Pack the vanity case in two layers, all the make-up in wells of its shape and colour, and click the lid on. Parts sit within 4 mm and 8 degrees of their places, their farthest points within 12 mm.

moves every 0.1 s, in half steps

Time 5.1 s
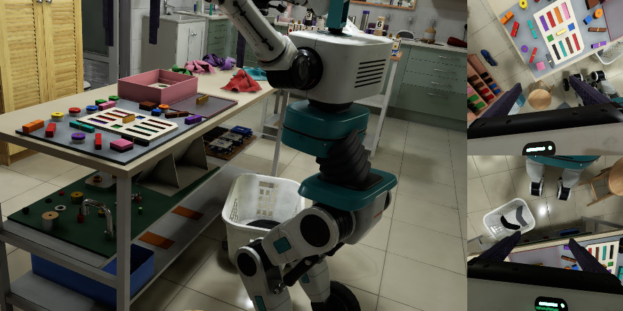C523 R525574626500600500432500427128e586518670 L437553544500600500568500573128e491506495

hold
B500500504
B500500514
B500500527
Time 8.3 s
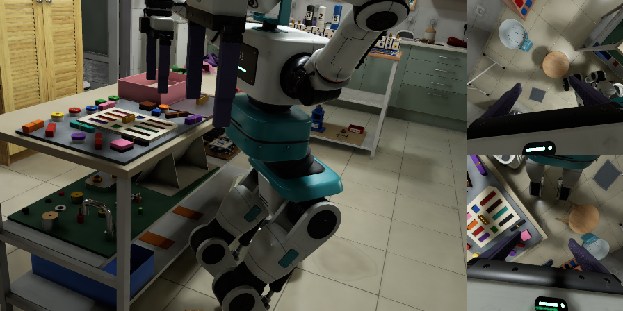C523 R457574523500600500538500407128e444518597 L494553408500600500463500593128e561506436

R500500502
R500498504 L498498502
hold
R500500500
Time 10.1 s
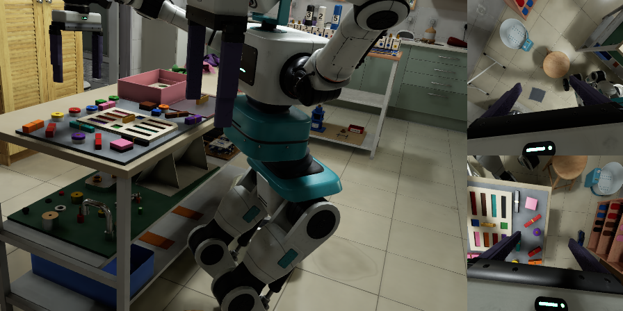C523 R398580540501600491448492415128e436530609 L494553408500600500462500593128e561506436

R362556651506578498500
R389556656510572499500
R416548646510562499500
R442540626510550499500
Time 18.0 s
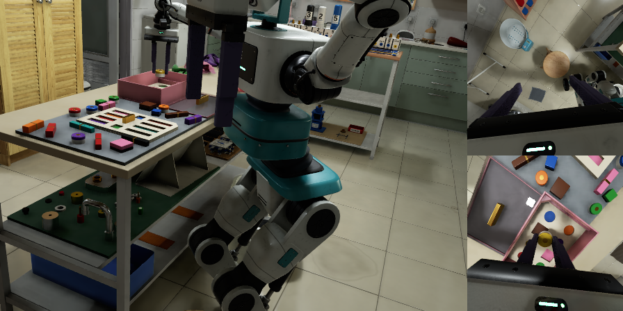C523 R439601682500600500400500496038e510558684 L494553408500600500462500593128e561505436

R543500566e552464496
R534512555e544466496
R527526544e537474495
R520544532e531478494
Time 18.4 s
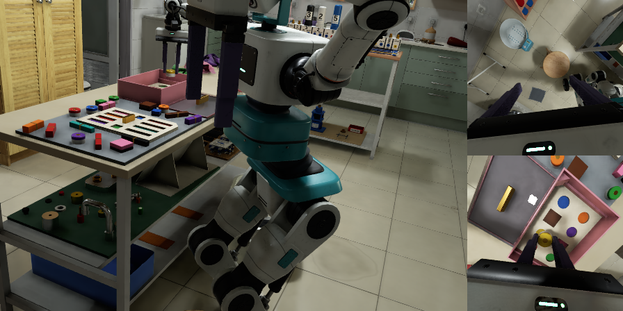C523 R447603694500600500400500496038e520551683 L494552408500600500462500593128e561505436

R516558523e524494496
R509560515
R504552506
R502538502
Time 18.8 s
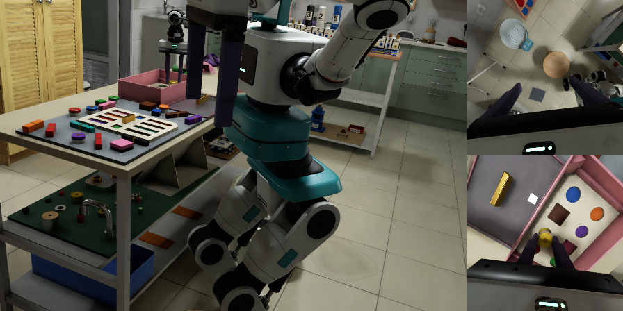C523 R449616698500600500400500496038e523551683 L494552408500600500462500593128e561505436

R500522500
R498512498
R498506498
R500502500
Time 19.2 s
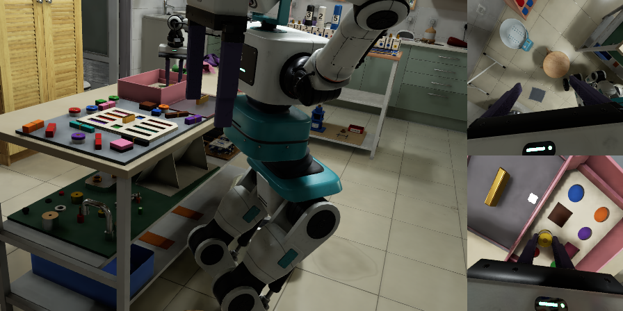C523 R449619698500600500400500496038e523551683 L494553408500600500462500593128e561505436

hold
R500500500
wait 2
R500506500
R500512500
R500514500
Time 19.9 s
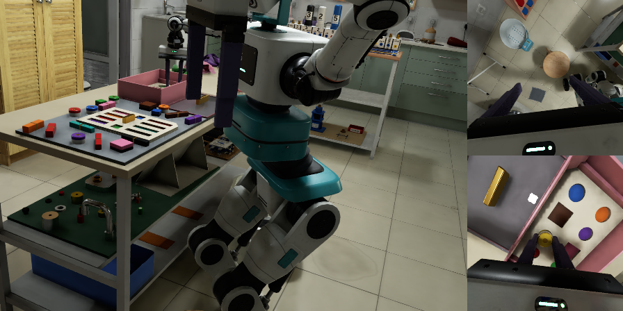C523 R449621698500600500400500496038e523551683 L494553408500600500462500593128e561506436

R500516500
R500514500
R500510500500500500510
R502504500500500500507
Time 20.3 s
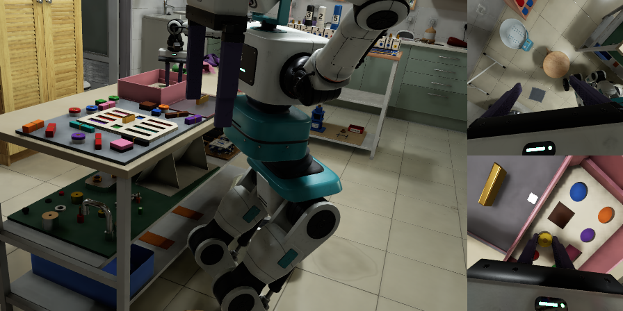C523 R449624698500600500400500496038e523551683 L494553408500600500462500593128e561505436

hold
hold
hold
hold
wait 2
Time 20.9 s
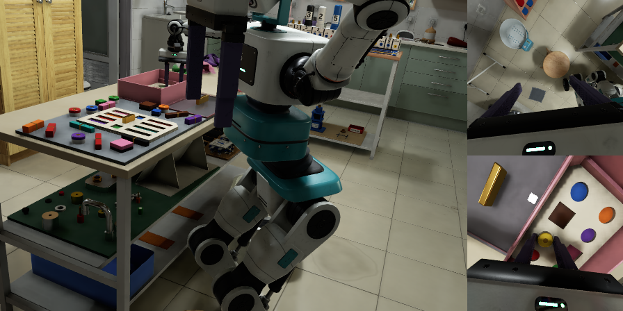C523 R449624698500600500400500496045e523551683 L494553408500600500462500593128e561506436

R498480500
R498456498e500500500
R494434494
R489422489500500500508
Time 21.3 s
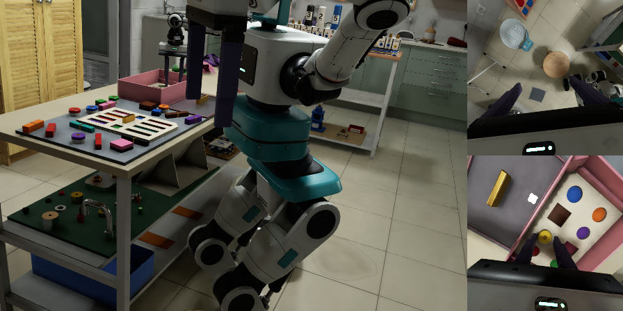C523 R449615697500600500400500496045e523551683 L494553408500600500462500593128e561505436

R479430482
R468446473500500500500
R455470460
R444488449e448504504
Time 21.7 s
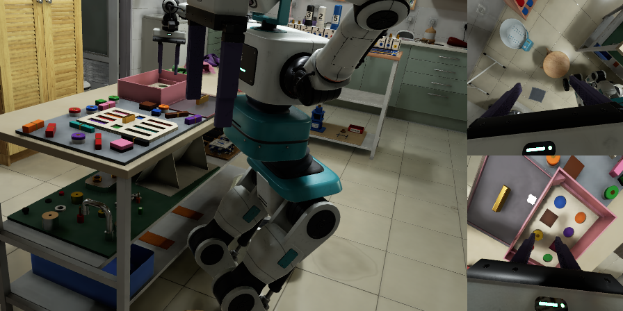C523 R442603691500600500400500496053e516548684 L494553408500600500462500593128e561505436

R433498440e432512503
R423500434
R421500432
R423500432
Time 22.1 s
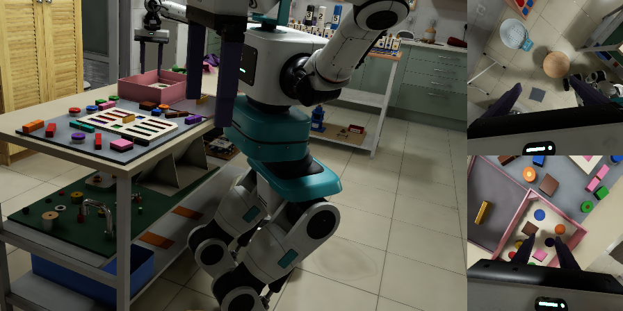C523 R426602677500600500400500496053e499550683 L494553408500600500462500593128e561506436

R423500432
R423500434
R429502438
R436502443
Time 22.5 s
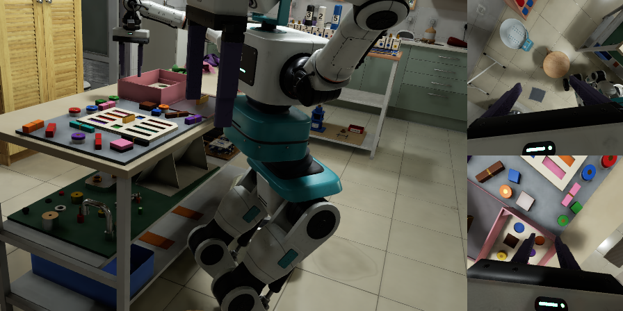C523 R410603663500600500400500496053e480554678 L494553408500600500462500593128e561506436

R446508454
R457518462
R468534471
R478546480
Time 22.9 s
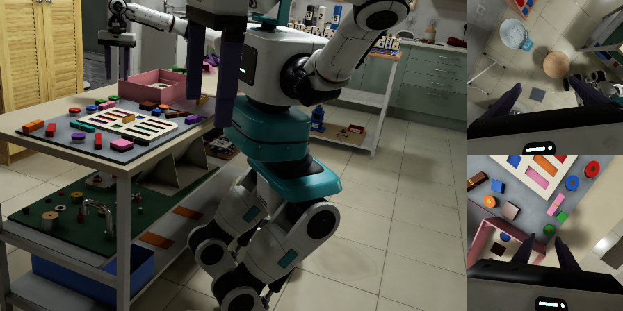C523 R400607654500600500400500496053e470557673 L494553408500600500462500593128e561506436

R487548489
R492544495
R498534500
R500522500
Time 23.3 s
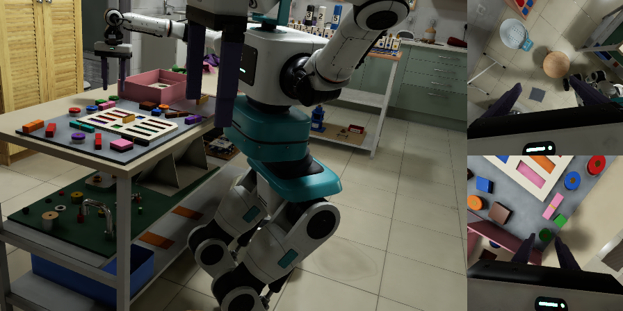C523 R398616652500600500400500496053e469558673 L494553408500600500462500593128e561506436

R500510500
R500504500
R500502500
hold
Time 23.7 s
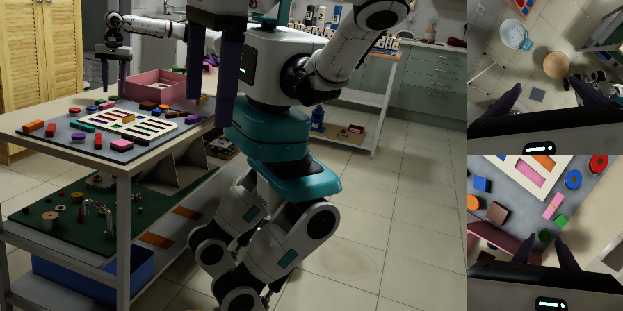C523 R398618652500600500400500496053e470558673 L494553408500600500462500593128e561506436

hold
R500518500
R498534500500502500500
R500536500
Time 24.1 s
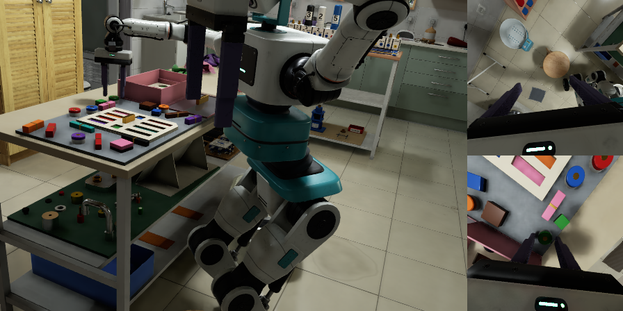C523 R397623652500600500400500497053e470559673 L494553408500600500462500593128e561506436

R500526500
R500512500
hold
R500500500
R500500500500500500482
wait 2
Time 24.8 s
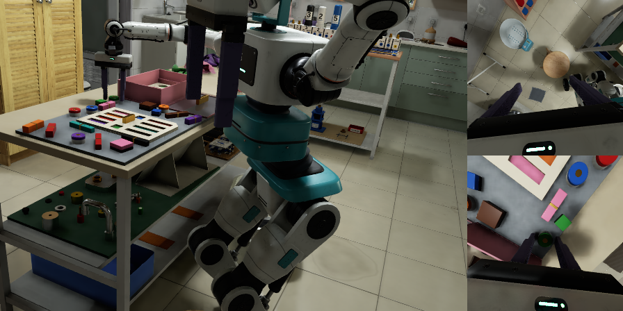C523 R398625652500600500400500497053e470559673 L494553408500600500462500593128e561506436

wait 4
R500500500500500500496
hold
hold
R500478500
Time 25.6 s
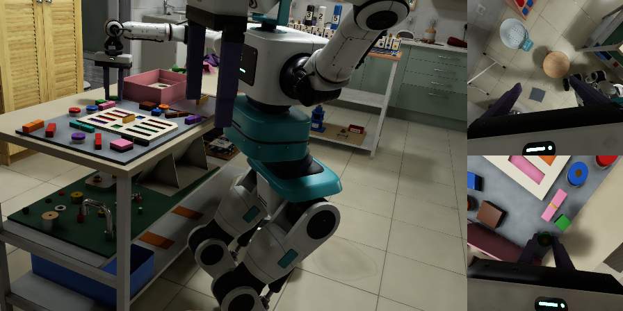C523 R398625652500600500400500497038e470559673 L494553408500600500462500593128e561506436

R500452500
R502424504
R507410511
R512416521500504500500
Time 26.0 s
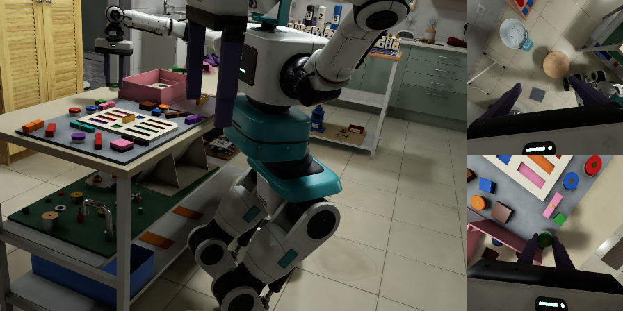C523 R398610653499600500400499497038e470557673 L494553408500600500462500593128e561506436

R519432534500506500500
R526458548500508498500
R533480563500510498500
R542494578500512500500
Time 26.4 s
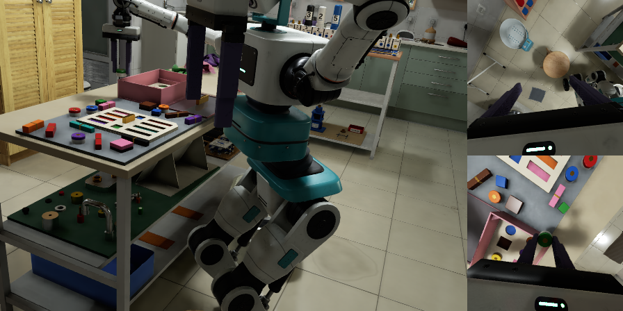C523 R404600663500600500400500503038e474555676 L494553408500600500462500593128e561506436

R549500590500514500500
R553500596500516500500e558488525
R553500596500516500500e553496520
R551500594502516500500e547496514
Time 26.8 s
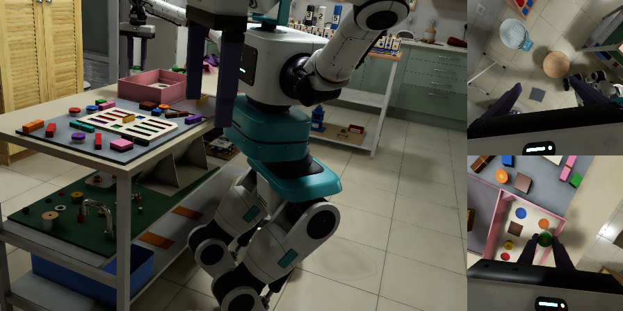C523 R415600684499600499401500514038e487553681 L494553408500600500462500593128e561506436

R551500594502516498500
R551500594502516498500
R551500594500514500500
R545502584502512500500
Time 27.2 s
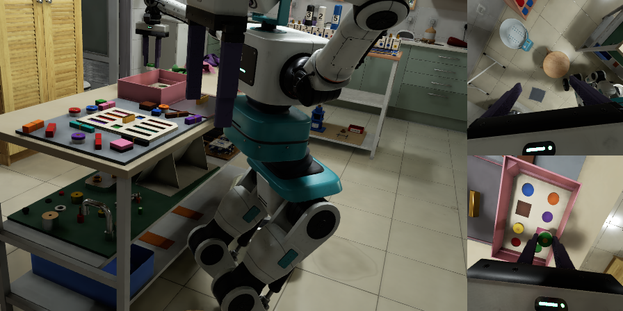C523 R426600705500600499403500526038e495551683 L494553408500600500462500593128e561506436

R538504571502512500500
R530514557502510500500
R524526546502508500500
R517544533502506500500
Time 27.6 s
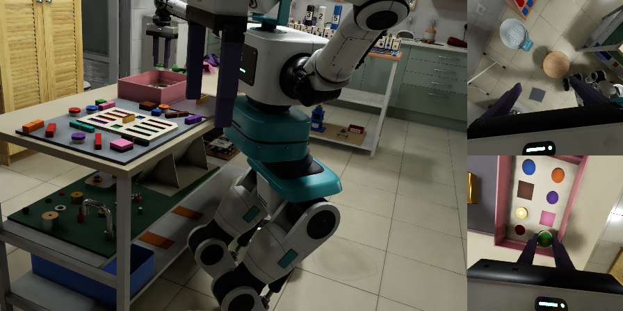C523 R433603718500600500406500533038e498550683 L494553408500600500462500593128e561506436

R512558525500504500500e506510502
R507560515e504512502
R504554506e504510502
R502538502
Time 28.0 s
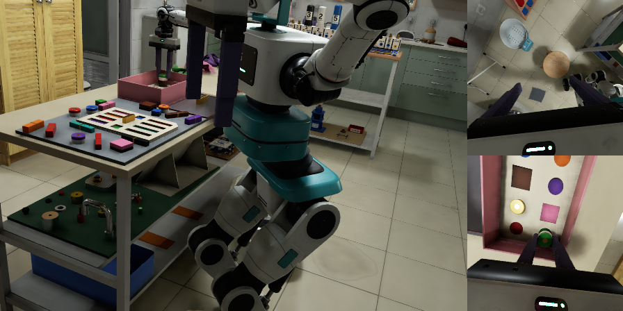C523 R435616722500600500406500535038e500552683 L494553408500600500462500593128e561506436

R500522500
R500512498
R500506500
hold
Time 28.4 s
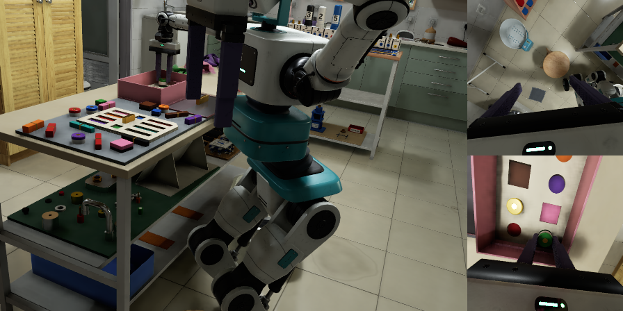C523 R435619722500600500406500535038e500553684 L494553408500600500462500593128e561506436

hold
hold
R500506500
R500514500
R500516500
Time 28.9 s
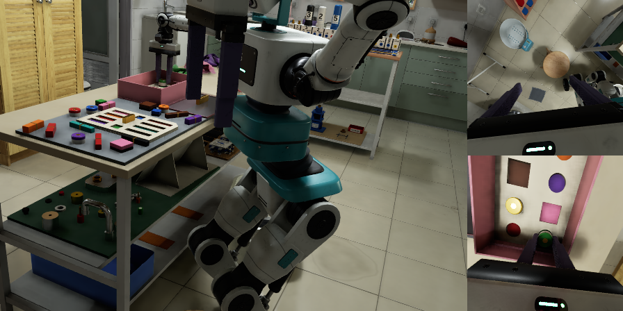C523 R435621722500600500406500535038e500553684 L494553408500600500462500593128e561506436

R500516500
R500514500
R500510500500500500510
R500504500500500500507
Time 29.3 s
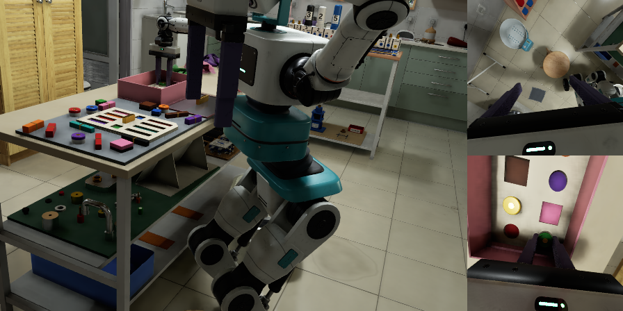C523 R435624722500600500406500535038e500553684 L494553408500600500462500593128e561506436

hold
hold
hold
hold
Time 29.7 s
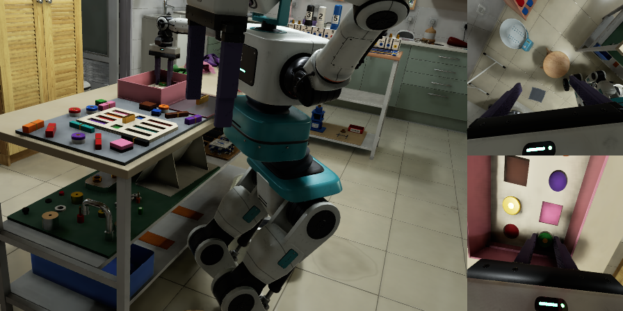C523 R435624722500600500406500535045e500553684 L494553408500600500462500593128e561506436

hold
hold
R500480500
R500456498
R501432492
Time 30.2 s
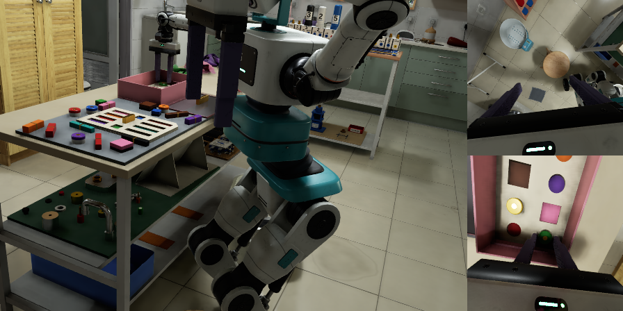C523 R435617721500600500406500535045e500552684 L494553408500600500462500593128e561506436

R499422484500500500513
R498430472e506494500
R499446458e512500501
R497468440500502500500e520500502
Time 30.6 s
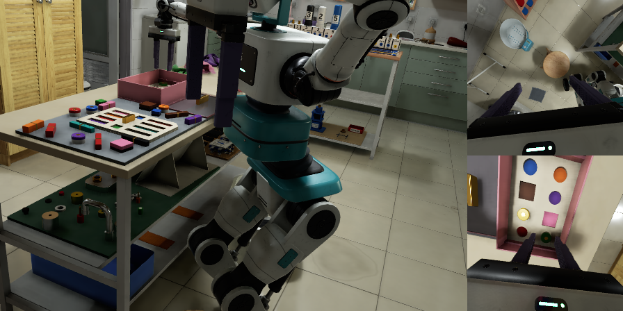C523 R435603714499600501406499535058e502551684 L494553408500600500462500593128e561506436

R496488425e524502502
R497498409498502500500
R496500399498502500500
R496500395498504500500
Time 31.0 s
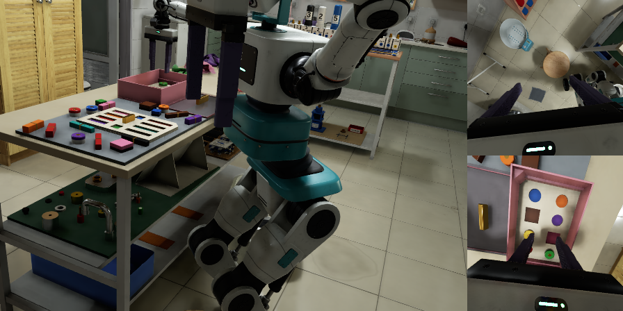C523 R434602694499600501407499536058e507551684 L494553408500600500462500593128e561505436

R496500395
R496500395e494504500
R494500393498502498500e484510501
R496500395498504498500
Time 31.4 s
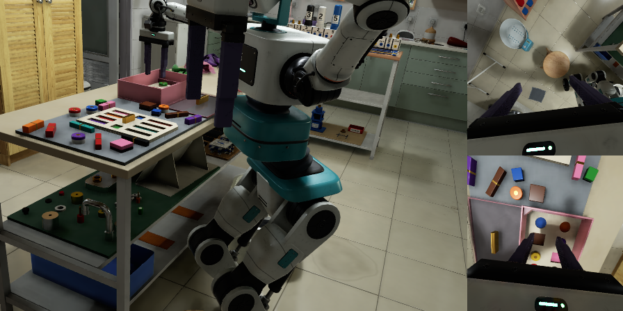C523 R433602671500600501408499538058e506551684 L494552408500600500462500593128e561506436

R496500395
R496502401498502500500
R495504411
R498512428
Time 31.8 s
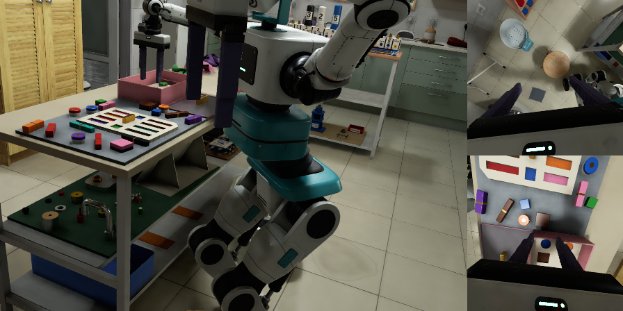C523 R432603650500600501408499540058e499551683 L494553408500600500462500593128e561505436

R498522444498502500500
R499536462
R498546476e494506500
R499548488
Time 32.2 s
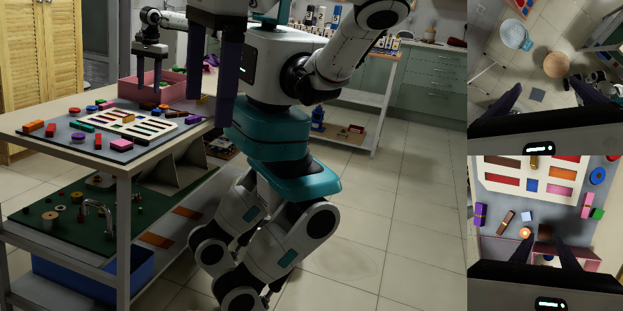C523 R432612643500600501409500541058e495552683 L494553408500600500462500593128e561505436

R500544498
R502532500
R500520500
R498512500
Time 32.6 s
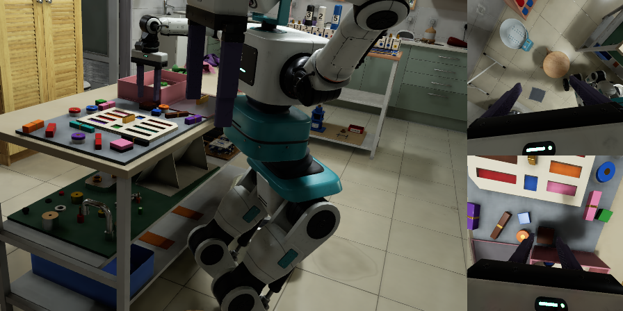C523 R432618643500600500409500541058e496552683 L494553408500600500462500593128e561506436

R500506500
R500502500
hold
hold
R500516500
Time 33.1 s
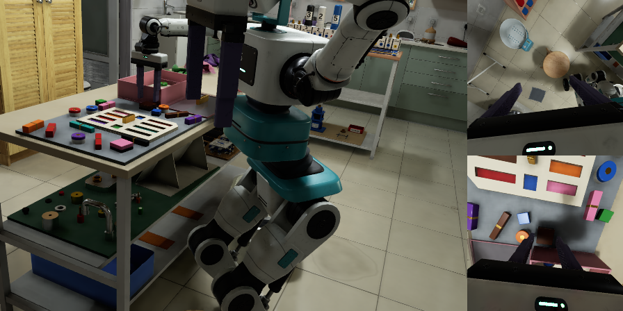C523 R432618643500600500409500541058e496552683 L494553408500600500462500593128e561506436

R500532500
R502532502500498500500
R500524502
R500512500
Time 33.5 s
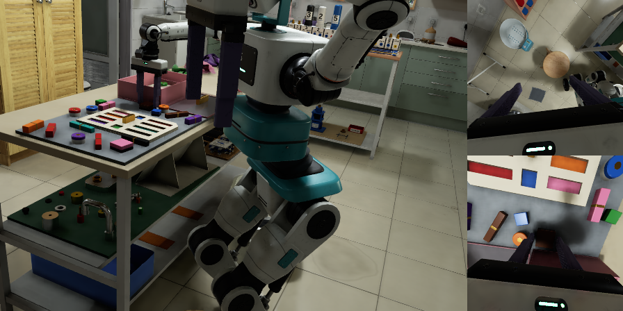C523 R432625643500600500408500540058e496551683 L494553408500600500462500593128e561506436

hold
hold
R500500500500500500486
hold
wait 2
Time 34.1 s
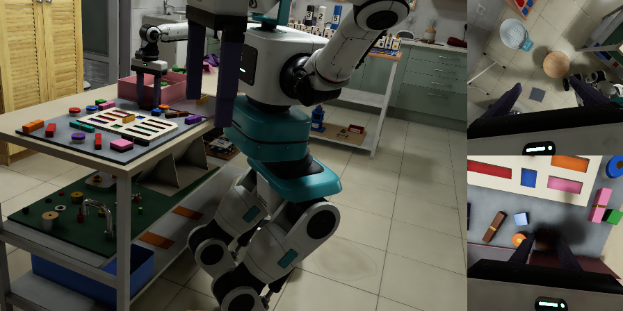C523 R432625643500600500408500540054e495551683 L494553408500600500462500593128e561506436

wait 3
R500500500500500500495
hold
hold
R500480500
R500456500
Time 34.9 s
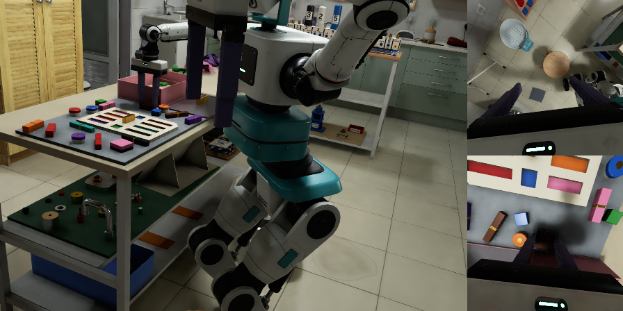C523 R432624643500600500408500540047e496551683 L494553408500600500462500593128e561506436

R500434500
R500422500
R500424500e490510499
R502436504
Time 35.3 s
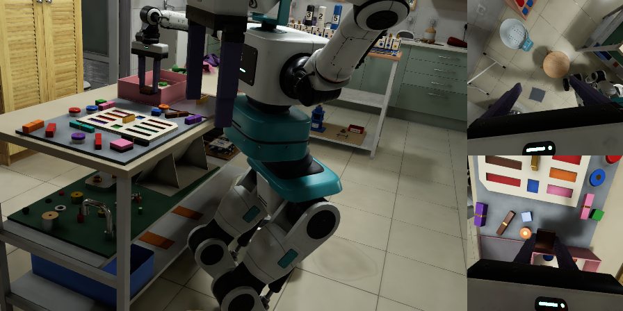C523 R432608643499600500408499540047e495552683 L494553408500600500462500593128e561506436

R504452520
R511468539
R517482566
R521492586
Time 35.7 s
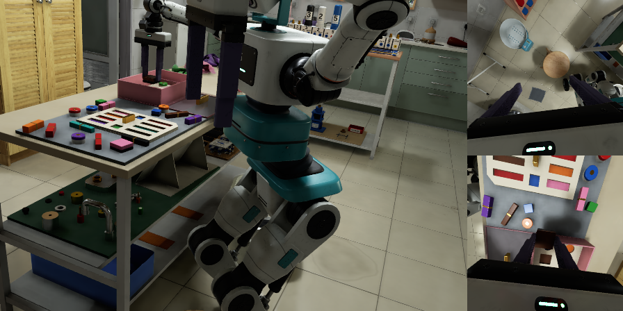C523 R434600651500600500408500540047e500552683 L494553408500600500462500593128e561506436

R523498592500502500500e560480503
R523502590e552480500
R520504578e542490499
R515508563e530498498
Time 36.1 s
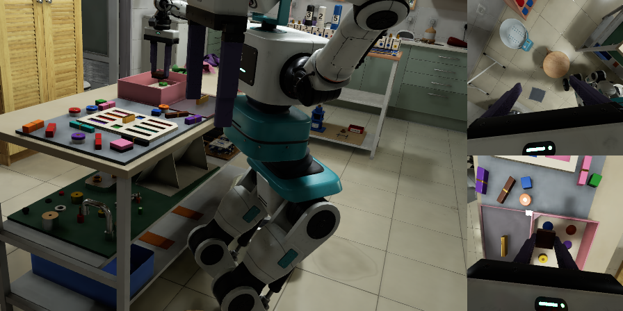C523 R439600670500600500409500541047e512549684 L494552408500600500462500593128e561506436

R512520549e522504500
R511532541e520502500
R508548531
R506560521
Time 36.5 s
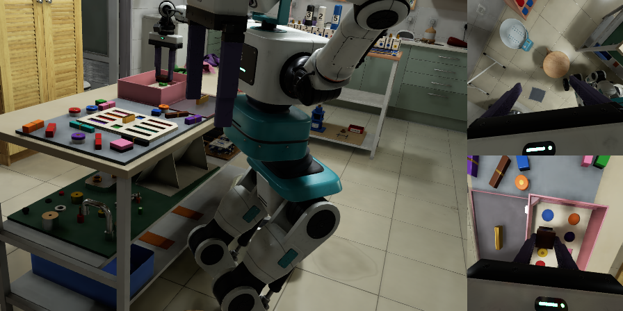C523 R442607680500600500409500541047e516549684 L494553408500600500462500593128e561505436

R503556512
R502546506
R500532500
R500520500
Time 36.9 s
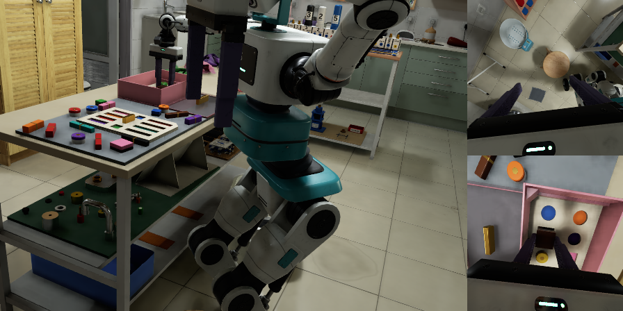C523 R442618681500600500409500541047e517549684 L494553408500600500462500593128e561505436

R500510500
R500504500
hold
hold
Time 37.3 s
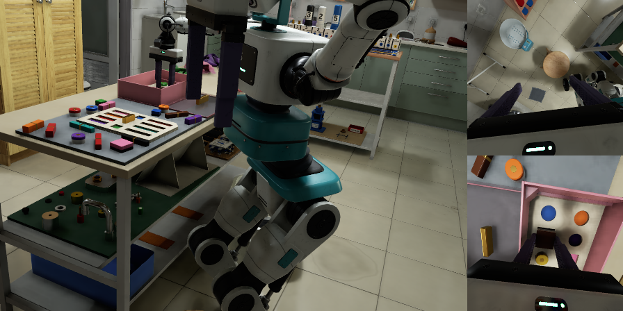C523 R442619681500600500409500541047e517549684 L494553408500600500462500593128e561505436

R500506500
R500514500
R500516500
R500514500e500506500
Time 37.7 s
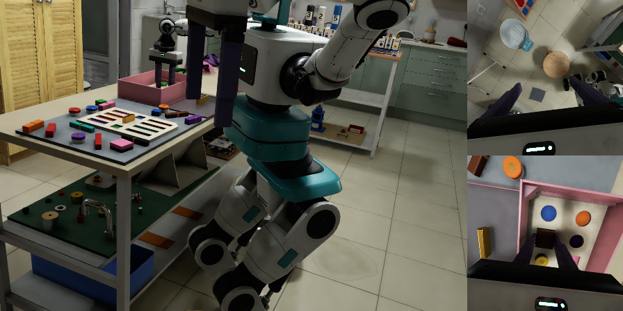C523 R442622681500600500409500541047e517549684 L494553408500600500462500593128e561505436

R500512500e500506500
R500510500500500500510e500504500
R500504500500500500507
hold
